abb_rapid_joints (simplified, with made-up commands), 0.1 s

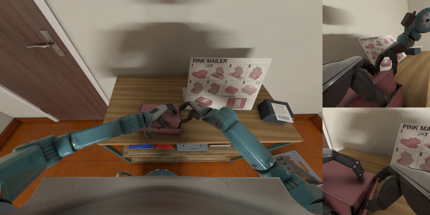R joints 10 31 -27 119 26 -58 54, 437 -114 841, 2 55 -83, 100 -7 -3, 67, tips 15 7 124, 23 88 125, 4 89 125. L joints 38 32 -72 111 11 -30 68, 403 -52 859, 1 -62 -79, -85 41 -33, 70, tips 17 -3 124, 21 -85 125, 5 -90 125. Torso joints 314. Base. Head 0 56. Camera 135 0 1358, 56 0 -83, 0 -100 0
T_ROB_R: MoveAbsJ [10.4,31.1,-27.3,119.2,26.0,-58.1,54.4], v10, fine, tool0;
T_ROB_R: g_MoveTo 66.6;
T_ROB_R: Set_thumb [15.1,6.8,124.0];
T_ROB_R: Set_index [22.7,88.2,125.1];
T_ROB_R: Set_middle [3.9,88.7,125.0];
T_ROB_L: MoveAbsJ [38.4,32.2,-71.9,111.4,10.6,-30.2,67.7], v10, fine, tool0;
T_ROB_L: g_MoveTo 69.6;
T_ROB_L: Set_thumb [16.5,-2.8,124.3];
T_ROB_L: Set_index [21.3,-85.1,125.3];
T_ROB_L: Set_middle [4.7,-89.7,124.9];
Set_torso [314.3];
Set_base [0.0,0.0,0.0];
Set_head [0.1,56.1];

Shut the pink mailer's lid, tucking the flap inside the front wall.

T_ROB_R: MoveAbsJ [10.6,30.8,-27.9,118.3,26.3,-58.7,54.3], v60, fine, tool0;
T_ROB_R: g_MoveTo 68.0;
T_ROB_R: Set_thumb [15.4,5.7,124.0];
T_ROB_R: Set_index [20.9,88.5,125.3];
T_ROB_R: Set_middle [3.9,88.4,125.0];
T_ROB_L: MoveAbsJ [42.8,33.0,-75.5,111.6,20.1,-33.1,69.6], v200, fine, tool0;
T_ROB_L: g_MoveTo 70.9;
T_ROB_L: Set_thumb [15.5,-2.8,124.3];
T_ROB_L: Set_index [21.3,-90.1,125.3];
T_ROB_L: Set_middle [4.1,-90.5,124.9];
Set_base [0.0,-0.1,0.0];
Set_head [0.1,56.0];
